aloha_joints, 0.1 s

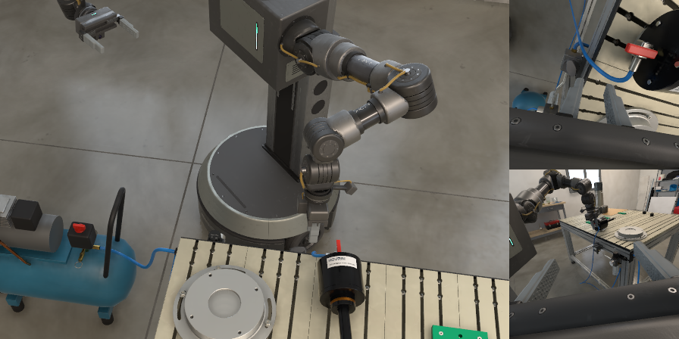R joints 64 48 -44 110 -42 40 -111, 475 -111 1048, -15 99 -7, 98 16 13, 110. L joints 2 113 -12 114 -68 7 80, 358 615 866, 13 14 -98, 56 81 19, 31. Torso joints 577. Camera 1070 1290 2277, -39 -50 -77, -80 60 2
[0.038, 1.971, -0.208, 1.994, -1.187, 0.115, 1.396, 0.28, 1.119, 0.834, -0.760, 1.927, -0.732, 0.702, -1.931, 1.00, 0.577]

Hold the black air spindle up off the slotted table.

[0.170, 1.983, -0.327, 1.921, -1.151, 0.129, 1.113, 0.44, 1.119, 0.835, -0.760, 1.928, -0.732, 0.701, -1.931, 1.00, 0.577]
